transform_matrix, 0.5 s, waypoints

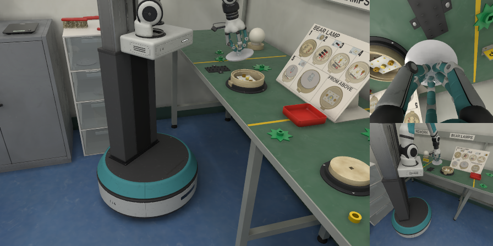R 392 274 925, 21 18 -96, 46 85 26, 17, tips 0 -16 146, 17 -6 147, 10 14 147, -9 12 146, -17 -5 147. Base. Camera 1034 -1137 1387, -48 71 -51, 82 57 2
matrix: -0.864 0.458 0.209 0.392 0.494 0.850 0.182 0.274 -0.095 0.261 -0.961 0.925; gripper: 0.017; thumb: 0.000 -0.016 0.146; index: 0.017 -0.006 0.147; middle: 0.010 0.014 0.147; ring: -0.009 0.012 0.146; little: -0.017 -0.005 0.147
base: 0.000 0.000 0.000

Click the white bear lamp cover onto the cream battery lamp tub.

matrix: -0.993 0.097 0.068 0.500 0.100 0.994 0.035 0.185 -0.064 0.041 -0.997 0.924; gripper: 0.002; thumb: 0.000 -0.003 0.139; index: -0.003 0.000 0.135; middle: 0.000 -0.004 0.135; ring: 0.001 -0.001 0.137; little: 0.003 0.001 0.134
